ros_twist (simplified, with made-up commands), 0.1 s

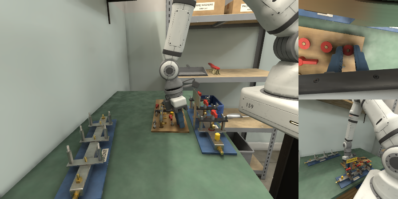R 385 -150 28, -21 6 -98, 10 99 4, 21. Base. Camera 643 373 320, -23 -92 -31, -97 25 -3

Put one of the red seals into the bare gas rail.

twist: {linear: {x: -0.002, y: -0.004, z: 0.089}, angular: {x: 0.00, y: 0.00, z: 0.00}}
gripper: {position: 0.000}
cmd_vel: {linear: {x: 0.000, y: 0.000}, angular: {z: 0.00}}
